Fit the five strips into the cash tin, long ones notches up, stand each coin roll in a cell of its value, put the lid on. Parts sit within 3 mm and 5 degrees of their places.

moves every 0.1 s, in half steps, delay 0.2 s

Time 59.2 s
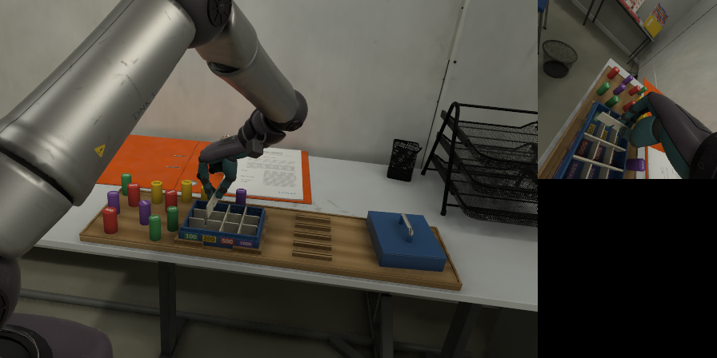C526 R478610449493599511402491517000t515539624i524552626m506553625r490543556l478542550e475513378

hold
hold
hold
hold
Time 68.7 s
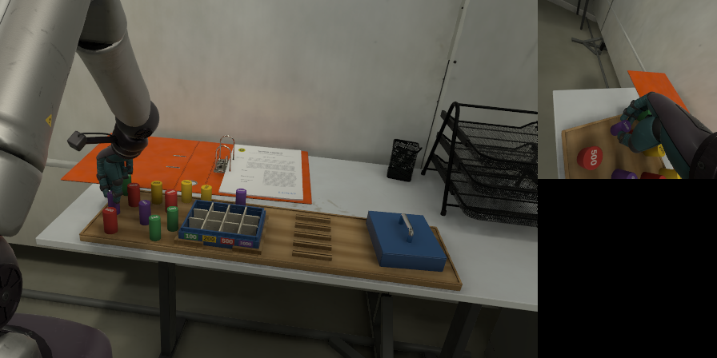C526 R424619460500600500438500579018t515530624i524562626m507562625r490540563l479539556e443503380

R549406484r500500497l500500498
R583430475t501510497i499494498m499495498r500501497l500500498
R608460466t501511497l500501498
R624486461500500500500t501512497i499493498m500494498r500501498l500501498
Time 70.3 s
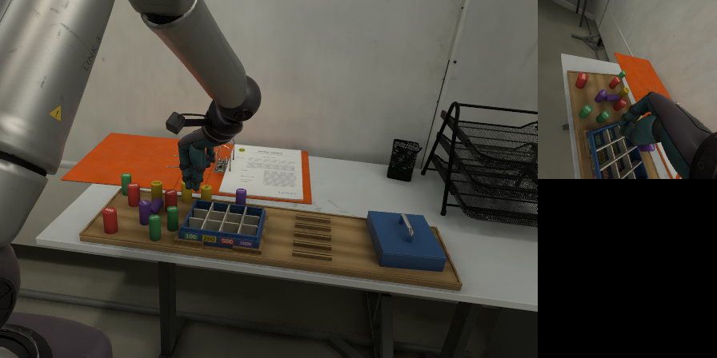C526 R469603447500600501438499578000t515541625i524551626m506552625r490540566l479539559e459494368

R493500500t501507498i499497499m499497499r500500498l501500498
R468504505t500498500i500504500m500505500
R438506510t500487500i501513501m501514500r500500502l500500502
R409510516t500481501i501518501m501519501
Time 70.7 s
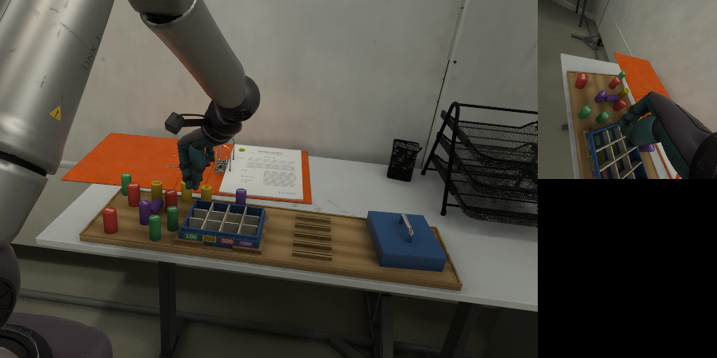C526 R468603448500600501438499579000t515542624i524551625m506551625r490540564l479539557e459494368

R396514517498500501500t500483501i500516500m500516501
R397518519i499510499r500500501l500500501
R411524515e471510518
R436530511i500502500e485514518
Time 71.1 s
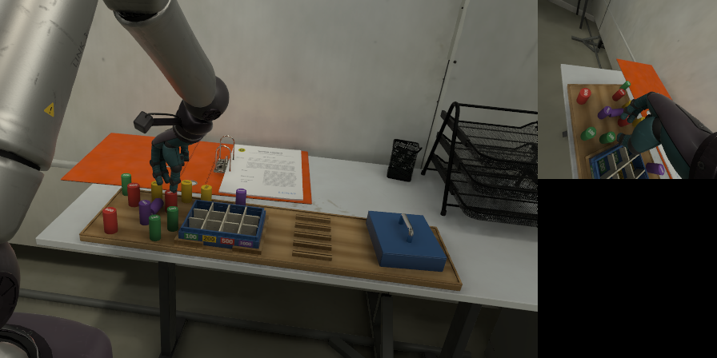C526 R451606451500600500438500578031t515524625i524569626m506570626r490540566l479539559e452494370

R461532505e497516518
R480524503e501512513
hold
hold
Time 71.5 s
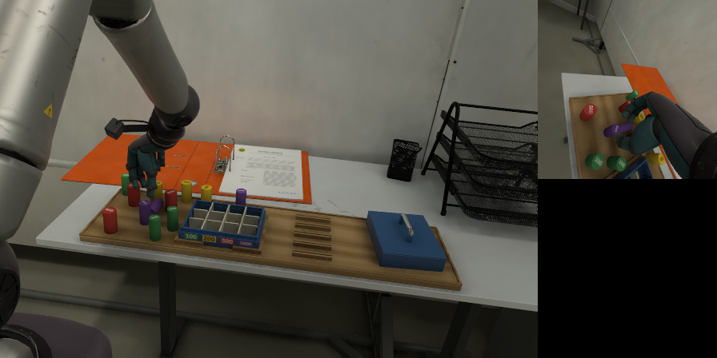C526 R442611453500600500438500579034t515522625i524571625m506571626r490540566l479539560e450496373

hold
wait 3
R503518498
R505536497
R505548497
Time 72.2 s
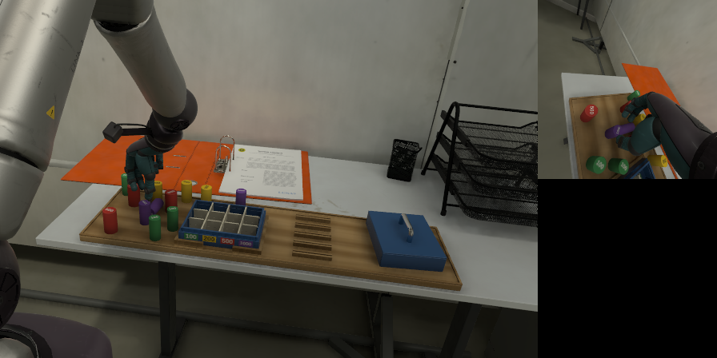C526 R442612453500600500438500578034t515522625i524571625m506571626r490540566l479539560e450497373

R503542498
R501528497
hold
hold
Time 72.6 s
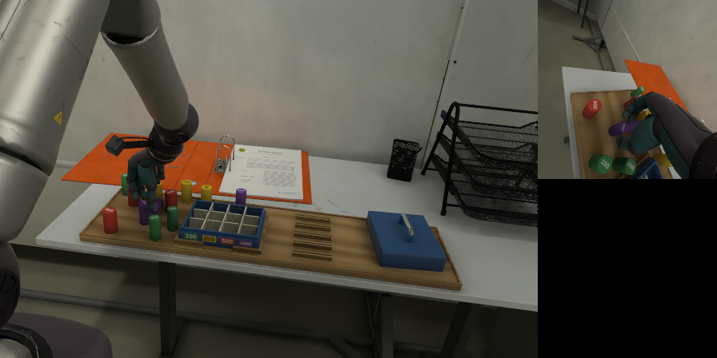C526 R443619453500600500438500578034t515522625i524571625m506571626r490540566l479539560e453501377

hold
hold
Rt500506500i500495500m500494500
hold
Rt500506500i500494500m500494500
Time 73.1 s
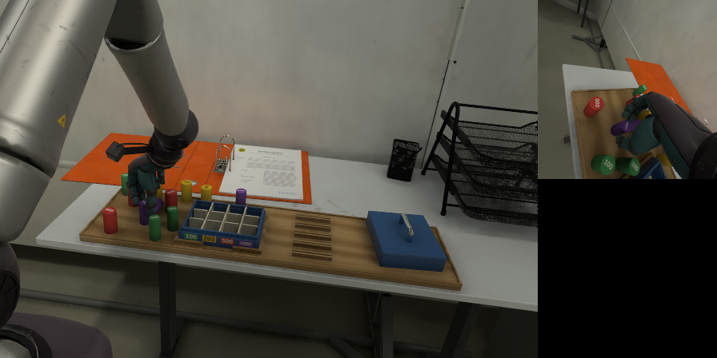C526 R443620452500600500438500578032t515523625i524570626m506570626r490540566l479539560e453501377

Rt500505500i500494500m500494500
Rt500505500i500494500m500494500
Rt500500499i500494500m500494500
Rt500504499i500498500m500498499
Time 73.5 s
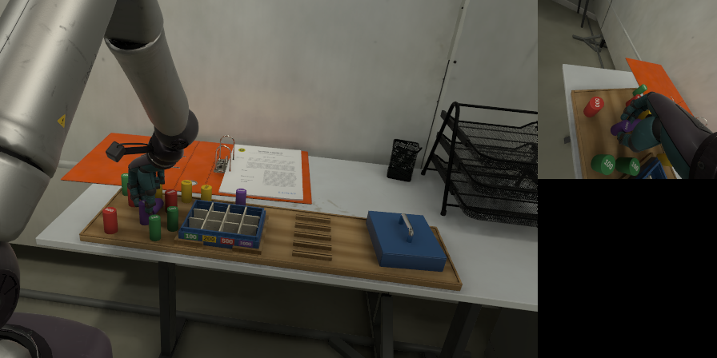C526 R443620452500600500438500578020t515529625i524564626m506563626r490540566l479539560e453501377

Rt500509498i499497499m500496498r500500499l500500499
Rt501516496i499496498m500495497r500500497l500500497
Rt501516496i499495498m500494497l501500497
R500482500t501516496i499493498m499492497r500500497
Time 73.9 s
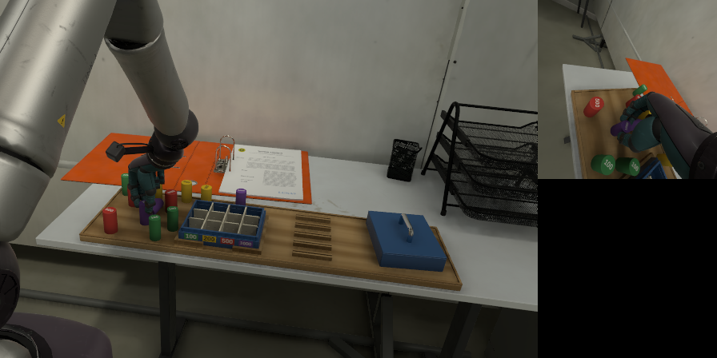C526 R443620452500600500438500578018t515529625i524562626m506562626r490540565l479539558e453501377

R500450500t501515496r500500497l501501497
R514420496
R539402488r500500497e492454453
R574418478r500500497l500500498
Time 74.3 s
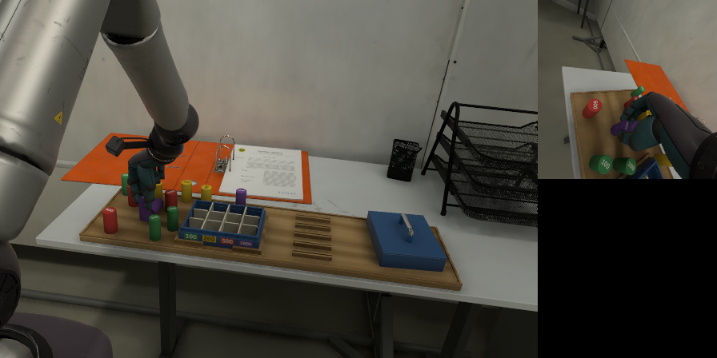C526 R443614453500600500438500578017t515531625i524562626m506562626r491540561l479540555e451498374

R605448473
R626478468500500500500r499501498l500500498
R633492468
R633496465e560512494
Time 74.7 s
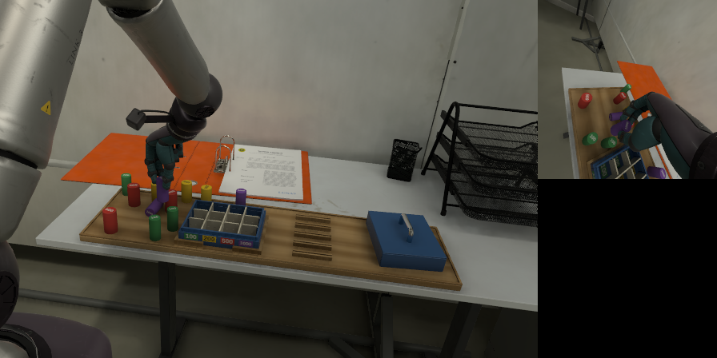C526 R458603449500600501438499578016t515531625i524562626m506562626r490540558l479540553e455493368

R633498465r500501499l500501499
R629500466
R621500468502500499500
R601504473r500501499l500501499
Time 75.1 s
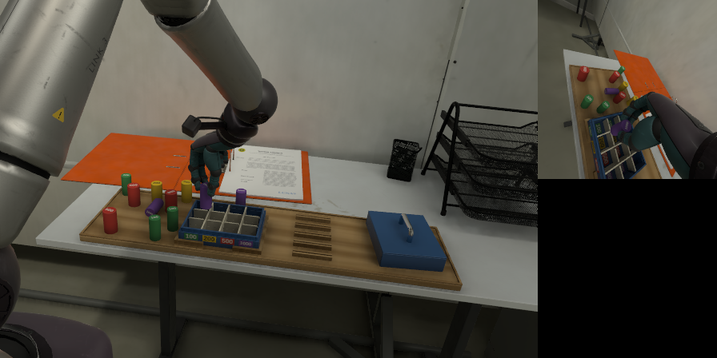C526 R482603443500600501438499578016t515531625i524562626m506562626r490541557l478541552e465495367

R581508479
R553510484
R529508489
hold
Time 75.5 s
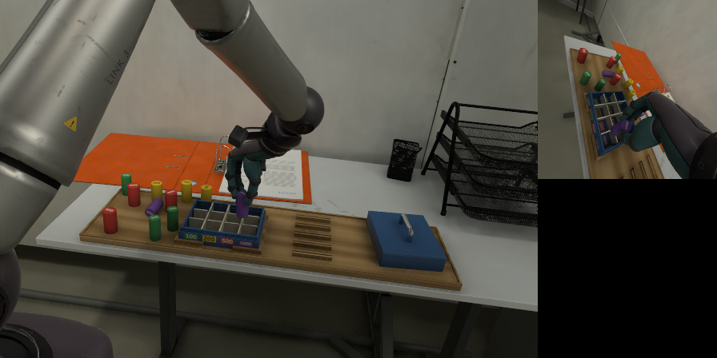C526 R497605439500600501438499578016t515531625i524562626m506562626r490542556l478542551e471499367

hold
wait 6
R497496499
hold
hold
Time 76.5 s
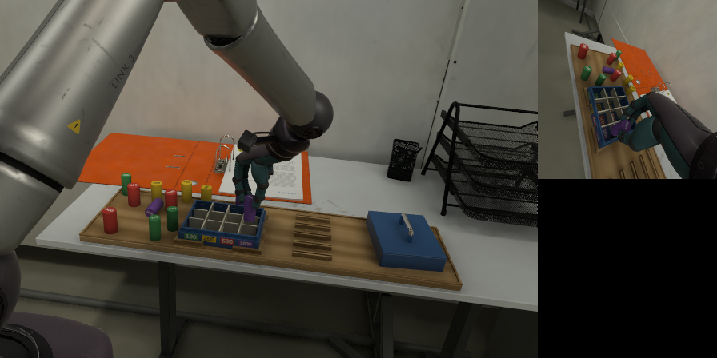C526 R498605439500600501438499578016t515531625i524562626m506562626r490542556l478542551e472499367

hold
R498520497503500501500t501514496i498492497r500501499
R497542495e520518506
R497560495e526526512
R499560498502500499500e524528513
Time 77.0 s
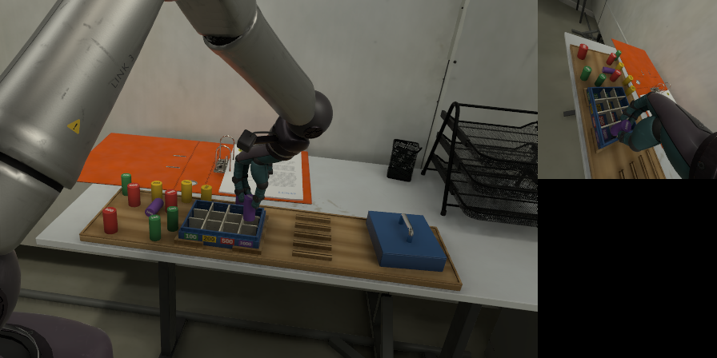C526 R498607439500600502438499578016t515530625i524562626m506562626r490543556l478542551e473500368

R499550498
R499538498
R501522497
hold
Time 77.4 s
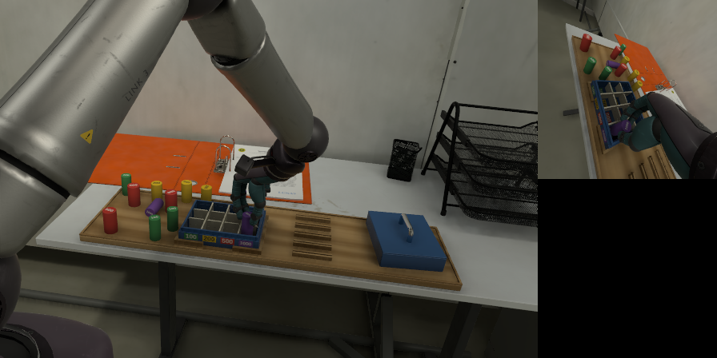C526 R498617439500600502438498578016t515530625i524562625m506561626r490543556l478542550e477505370

hold
hold
Rt500511497i499494498m500494497
Rt500504499i500498499m500498499
Rt500499500i500501500m500501500
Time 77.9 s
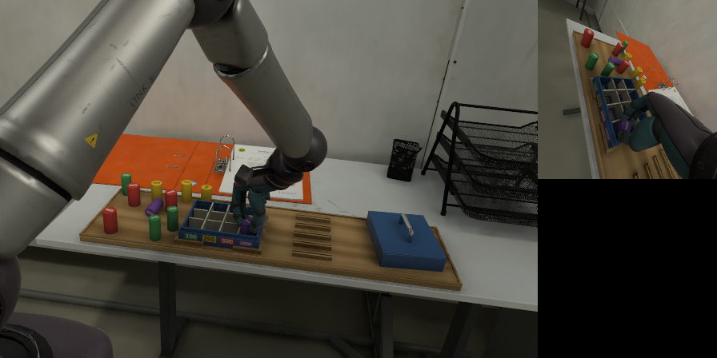C526 R498619439500600503438498578017t515530625i524562625m506561626r490543555l478542550e477506371

Rt500497500i500503500m500503500
Rt500495500i500505500m500505500
Rt500490499i500511499m500512499r500498504l500498504
Rt500493500i500508500m500509500r500499503l500499503
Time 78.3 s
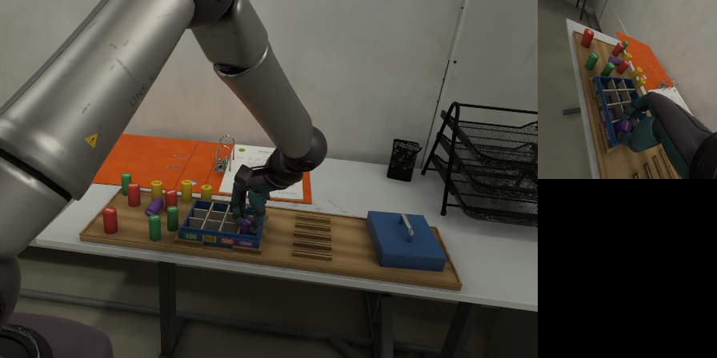C526 R498619439500600503438498578023t515527625i524565625m506565626r490543555l478542550e477506371

Rm501505500r500498507l501498506
Rr500499504l501499503
Rt500501500l500500502
R499494498r500500502l500500502
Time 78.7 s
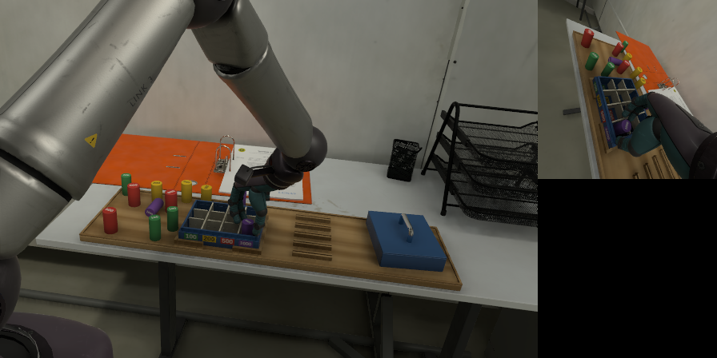C526 R498619439500600503438498578038t515520625i524573625m506573626r490541561l478540555e477506371

R496470498l501499503
R487444498r500500502l501499503
R452440501r500500502
R413454504r500500502
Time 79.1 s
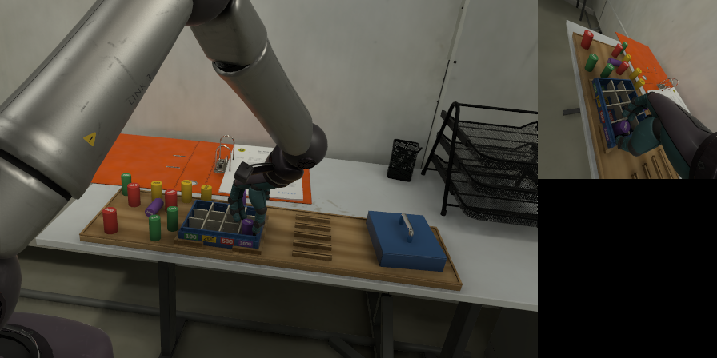C526 R497615439500600503438498578037t515521625i524573625m507573626r490540564l479539559e476503369

R380476508e442460486
R370488507498500501500e444466490
R368494506e447472490
R365496505498500501500e446476493
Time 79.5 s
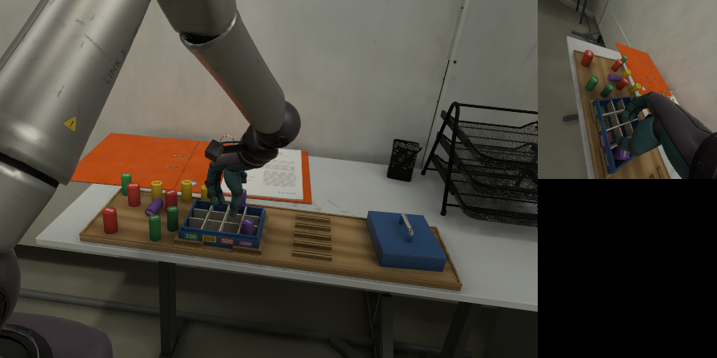C526 R483610440500600503438498578037t515521625i524573625m507573626r490540566l479539559e469498367

R365498505e447480495
R365498505e447482497
R368498506498500501500e448486499
R369498505e449488501
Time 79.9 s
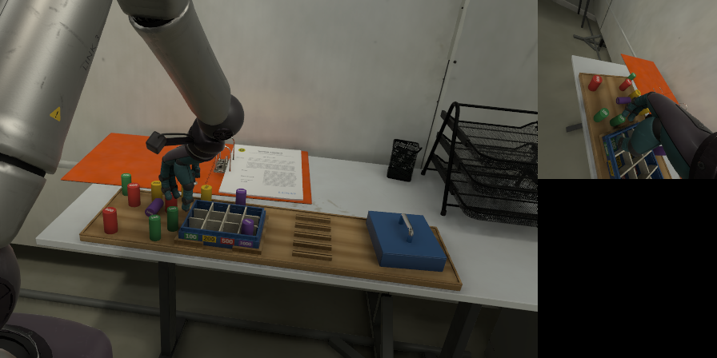C526 R457609441500600502438499578037t515521625i524573625m507573626r490540566l479539559e457492366

R378500504e453492503
R390502504e458496505
R413506504500500500500e467502508
R436512502e478506511
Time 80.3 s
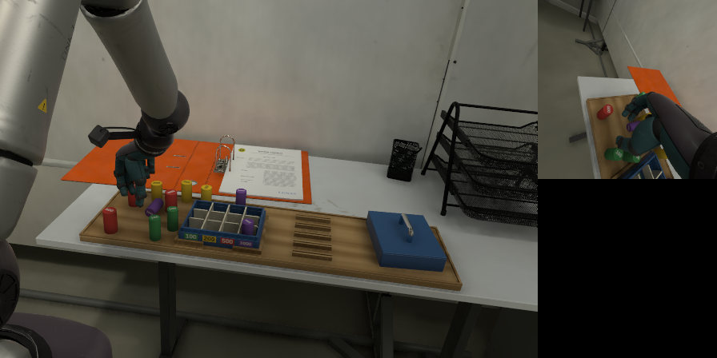C526 R435609442500600501438499578037t515521625i524573625m507573626r490540566l479539559e449491366

R462512500e489506509
R483506499e497504507
R494500499500500500500e499502503
hold
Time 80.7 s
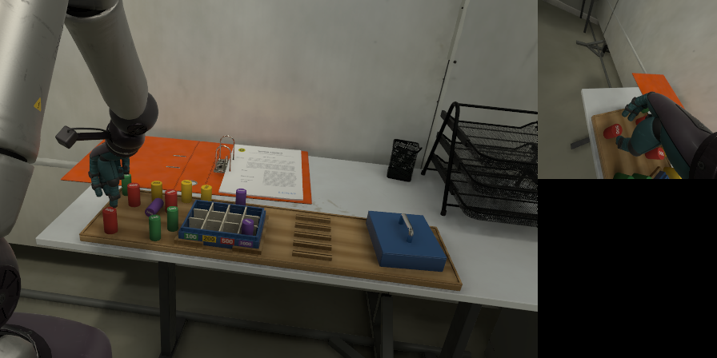C526 R427611443500600501438499578037t515521625i524573625m507573626r490540566l479539559e446491367

hold
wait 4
R503500498
hold
hold
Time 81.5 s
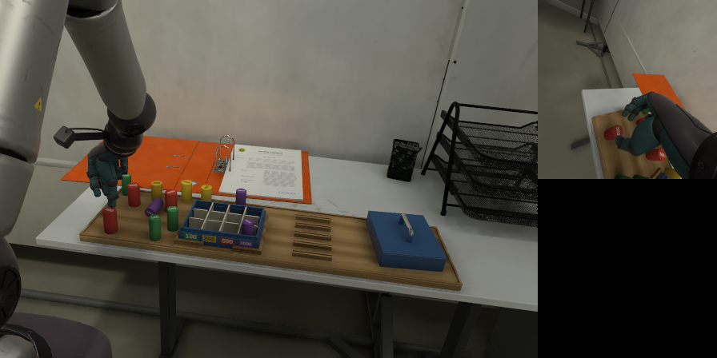C526 R427611443500600500438500578037t515521625i524573625m507573626r490540566l479539559e446491367

hold
R505518497
R507536496
R507548496
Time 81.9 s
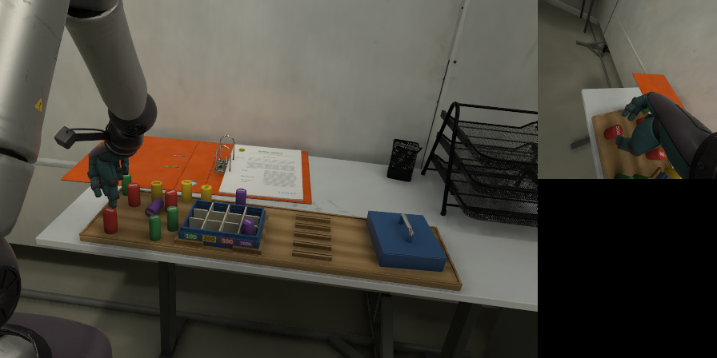C526 R427612443500600501438500578037t515521625i524573625m507573626r490540566l479539559e446492368

R505542497
R501528497
R501512497500500500500
hold
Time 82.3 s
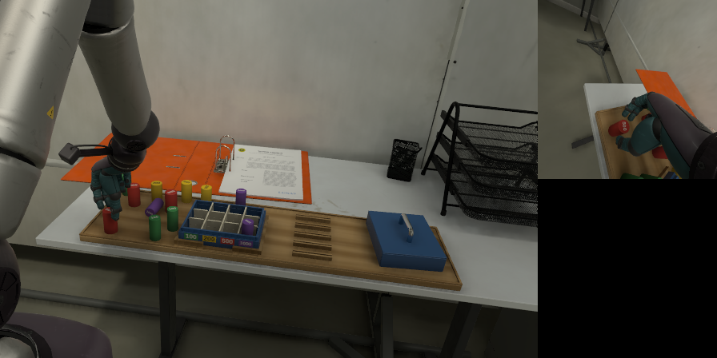C526 R428619443500600500438500578037t515521625i524573625m507573626r490540566l479539559e450496372

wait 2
Rt500506500i500495500m500494500
hold
Ri500495500m500494500
Rt500505500i500495500m500494500
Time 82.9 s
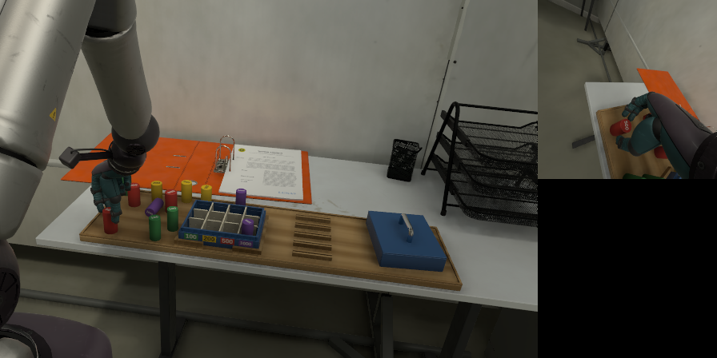C526 R428620442500600500438500578032t515524625i524571625m507570626r490540566l479539559e450496372

Rt500505500i500495500m500494500
Rt500505500i500495500m500494500
Rt500502499i500499500m500498499
Rt501507498i499498499m500496498r500500499l500500499
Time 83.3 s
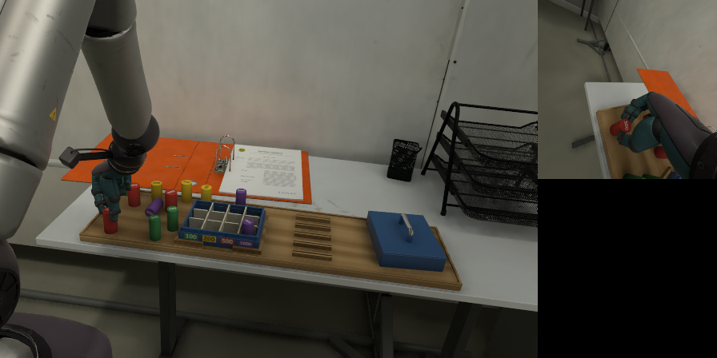C526 R428620442500600500438500578022t515528625i524565626m507564626r490540566l479539559e450496372

Rt501513496i499496498m499494497r500500497l500500498
Rt501515496i499494498m499493497l501500497
R502484499t501514496r500500497
R502456499m500492497r500500497l501501497
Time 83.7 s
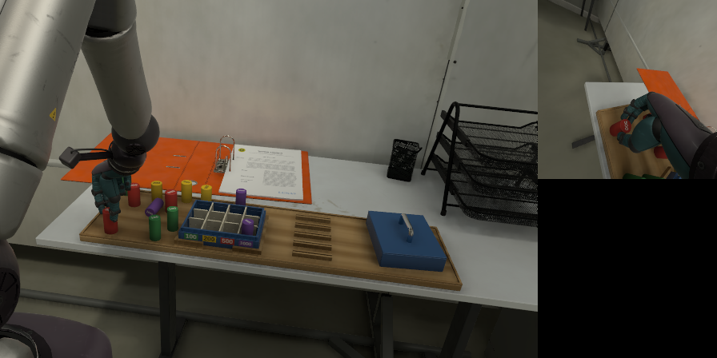C526 R428620442500600500438500578021t515529624i524565625m506564626r490540564l479539558e450496372

R511428498i499493498
R528408497r500500497l500500498
R559416497r499500497l500500498e497464453
R591442496
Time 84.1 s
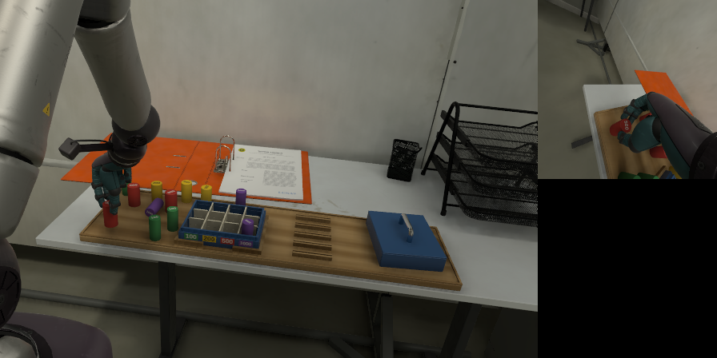C526 R429612442500600500438500578020t515530624i524565625m506564626r491540561l479540555e446491367

R615472493
R627492493500500500500m500493497r500501498l500501498
R628498494
R627500493
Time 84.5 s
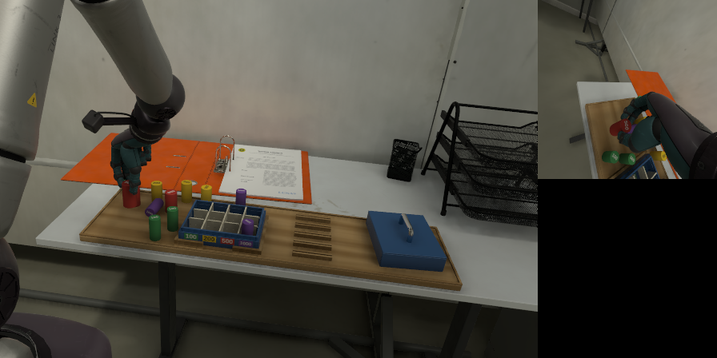C526 R441603442500600500438500578020t515529624i524565625m506563626r490540558l479540553e449488363

R627498493
R627498493t500513496r500502499l500501499e556522508
R620500492e556524508
R611500493503500501500e552524508
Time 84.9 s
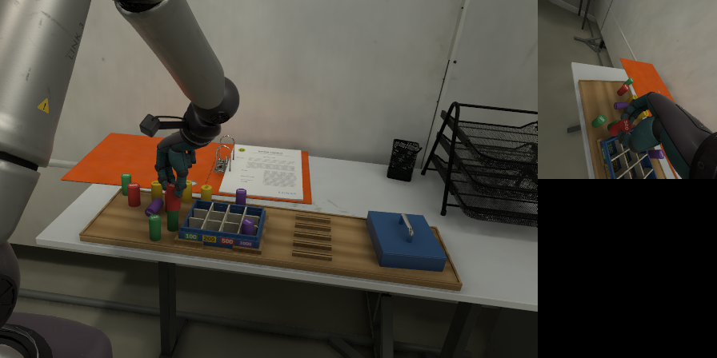C526 R466603441500600500438499578020t515529624i524565625m506564626r490541557l479541551e459491364

R592504493e542524512
R572510496e535524511
R549512496
hold
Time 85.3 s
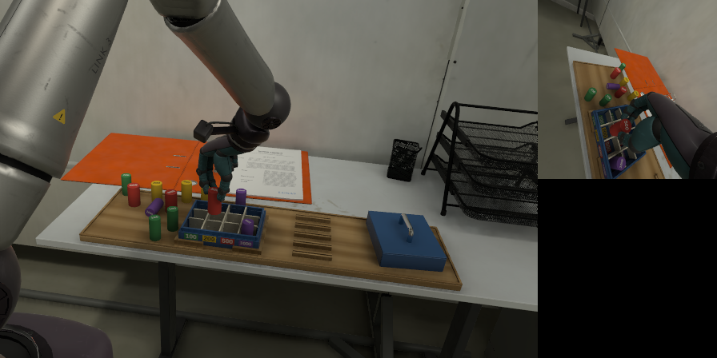C526 R484604440499600501438498578020t515529624i524564625m506563626r490543556l478541551e467495366

hold
hold
R499498498
hold
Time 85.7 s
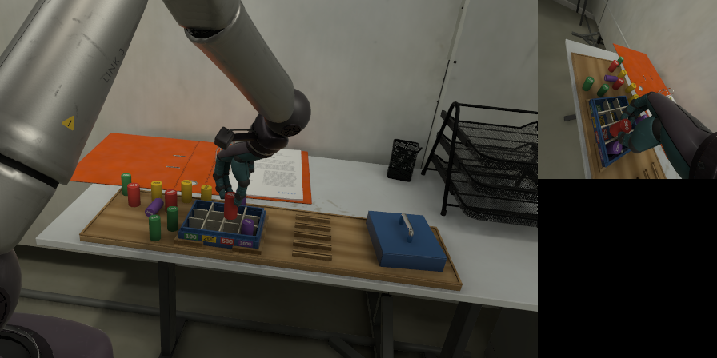C526 R489605440499600502438498578020t515529624i524564625m506563626r490543556l478541551e468497366

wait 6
R498522497
R498544497501500497500
R498560497
R499560498
R499550498
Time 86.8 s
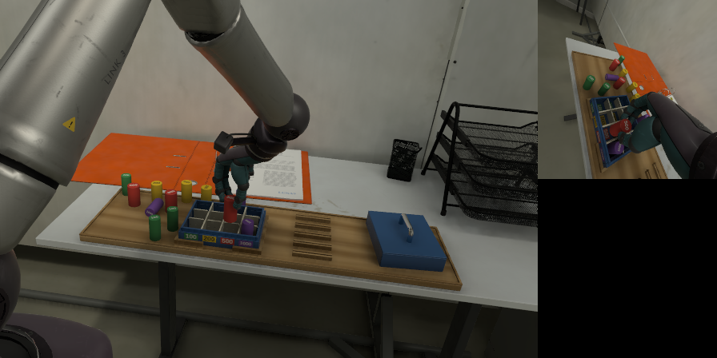C526 R489610440500600502438499578020t515529624i524564625m506563626r490543556l478541551e470499369

R501540497
R501524497
hold
hold
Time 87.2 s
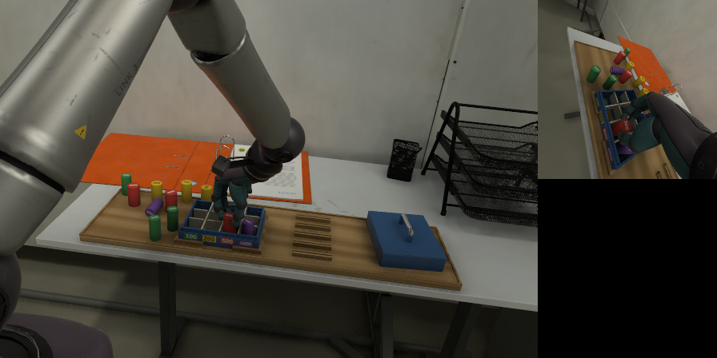C526 R489618440501600502438499578020t515529624i524564625m506563626r490543556l478541551e472503371

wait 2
Rt501510498i499495499m500495498
Rt500503500i500498500m500498500
Rt500499500i500501500m500501500
Rt500497500i500503500m500503500
R499500498t500495500i500505500m500505500
Rt500494500i500507500m500508500r500500503l500499503
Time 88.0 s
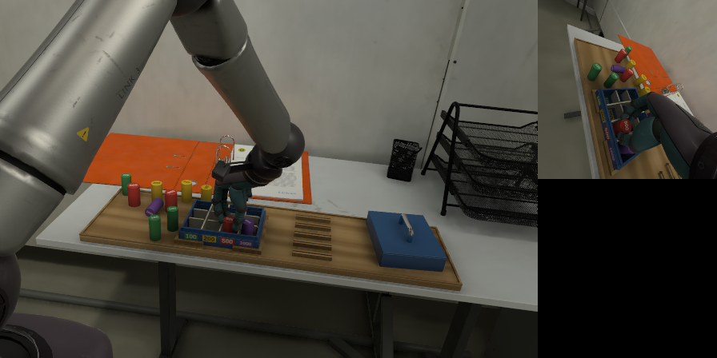C526 R489619440501600502438499578022t515528625i524565625m507564626r490543556l478541551e472503371

Rt500496500i500504500m500505500r500499504
Rr500498507l501498506
R499494498r500499504l500499503
R499470498t501500500r499501503
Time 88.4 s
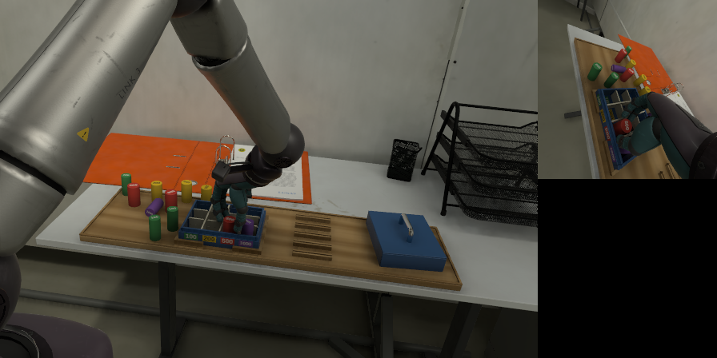C526 R489619440501600502438499578035t514522624i524571625m507572626r490542559l478540553e472504371

R496444500502498499500r500500502l500500502e485470479
R478434506509488495500r500500502
R457442514517478490500
R436464523522470486500r500499501l501500502
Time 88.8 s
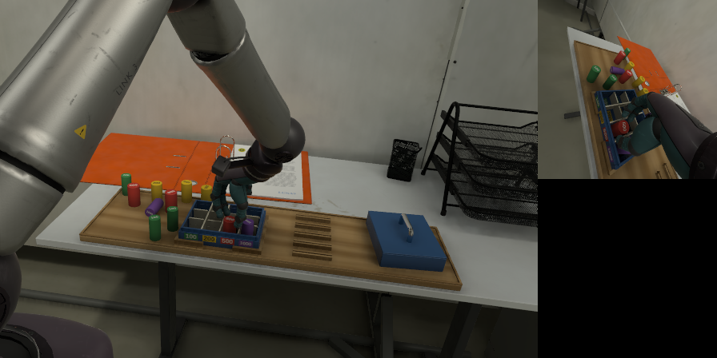C526 R489615440501600502438499578035t515522624i524571625m507572626r490542563l478539556e471501370

R427482526526468484500r500499501
R422494526526468484500r500499501
R423496528526468484500
R422498529526466484500r500500501
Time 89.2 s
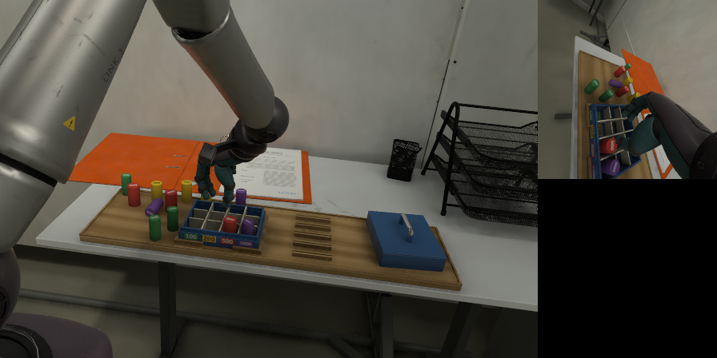C526 R478608445508598516425495566035t515522624i524571625m507572626r490541565l479539559e467496366

R422500529525466483500e500500500
R422500526526466484500
R425500527526468484500
R425500527526468484500
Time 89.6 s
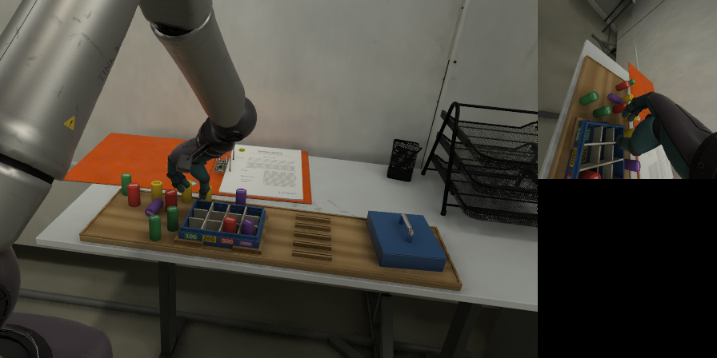C526 R467608450512595530414494551035t515522624i524571625m507572626r490540566l479539559e466495366

R423504528526468484500
R426514529522470486500
R433526525519474489500
R450538519512484493500
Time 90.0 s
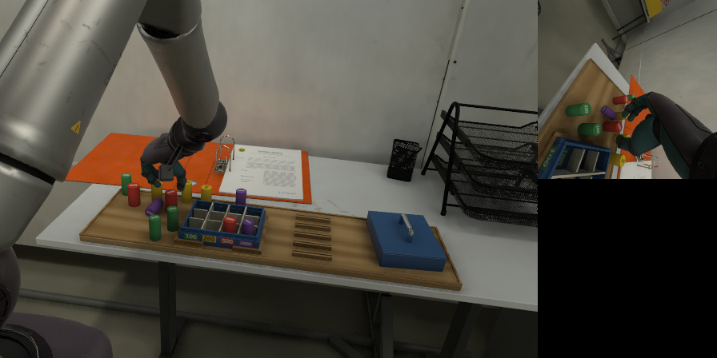C526 R452608456513587548405498530035t515522624i524571625m507572626r490540566l479539559e466497368

R470544512
R486532504
R496516500
hold
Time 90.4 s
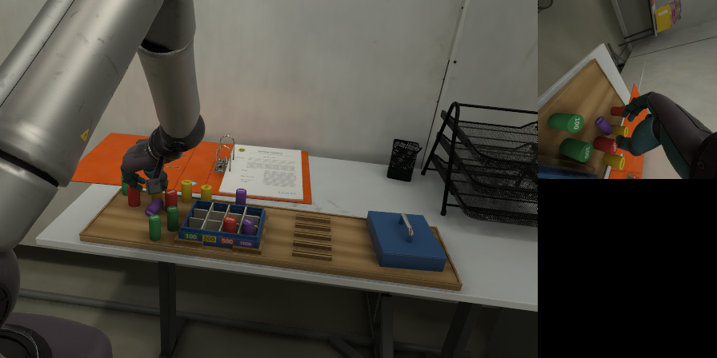C526 R444614460512583555402500521035t515522624i524571625m507572626r490540566l479539559e468502373

hold
hold
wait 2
R503524498500498500500
R503550498e527540521
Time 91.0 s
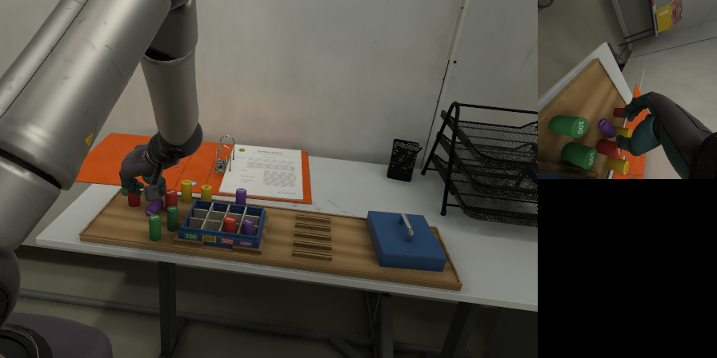C526 R444616460512583555402500521035t515522624i524571625m507572626r490540566l479539559e468503373

R503564498500498500500e535550526
R503556498
R501534497
hold
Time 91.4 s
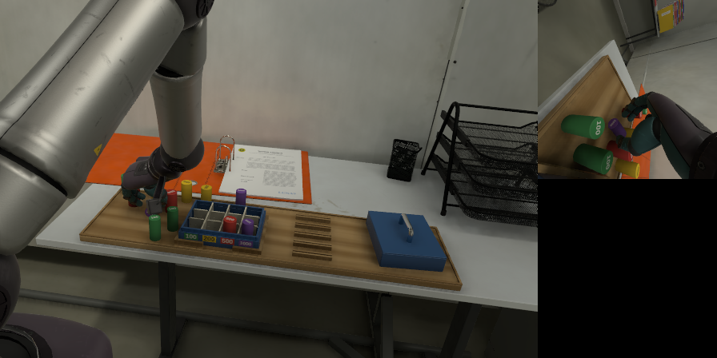C526 R444625460511583555402500520035t515522624i524571625m507572626r490540566l479539559e473509376

hold
hold
Rt500505500i499495500m500494499
hold
Rt500505500i500495500m500494500
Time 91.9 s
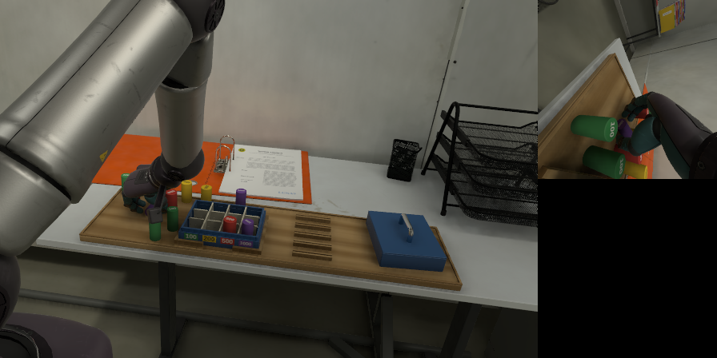C526 R444627460511583555402500520034t515522624i524571625m507572626r490540566l479539559e474511377

Rt500505500i500495500m500495500
Rt500504500i500496500m500495500
Rt500502500i500495500m500495500
Rt500499500i500501500m500495500
